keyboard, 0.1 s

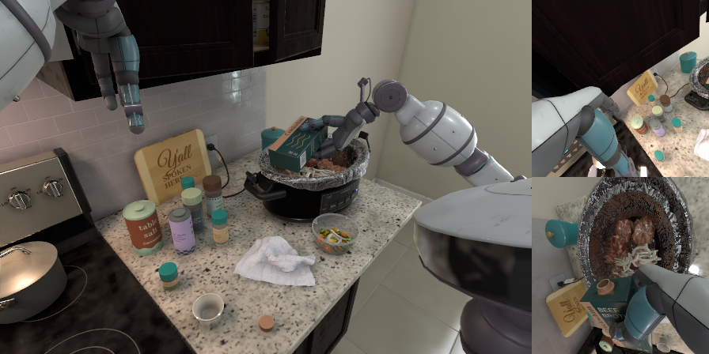R 121 354 820, -99 13 -5, 12 98 19, 51, tips 21 22 153, 30 93 154, 6 94 155. L -227 153 471, 0 100 0, 52 0 -85, 119, tips 21 14 152, 30 -130 154, 6 -130 154. Camera 620, 0 51 86, 100 0 0

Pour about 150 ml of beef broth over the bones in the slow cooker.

R> f1 x15
